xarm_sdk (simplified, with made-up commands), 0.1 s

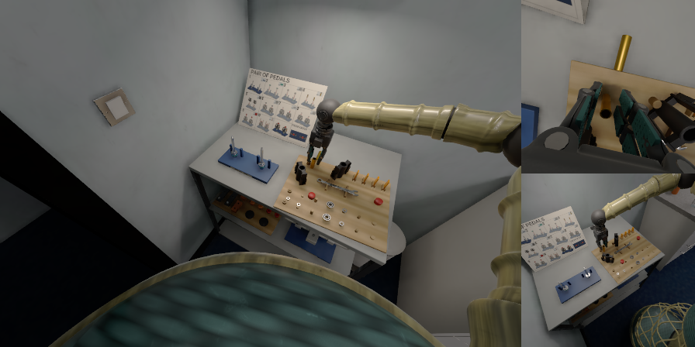R 786 -67 65, -1 -1 -100, -26 -96 1, 32. Camera 126 19 683, 62 16 -76, 25 -97 0
arm.set_servo_cartesian([786.2, -66.8, 65.3, 179.5, 0.3, -15.3])
arm.set_gripper_position(245)

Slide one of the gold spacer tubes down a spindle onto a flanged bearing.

arm.set_servo_cartesian([786.3, -67.1, 63.0, 179.5, 0.2, -15.4])
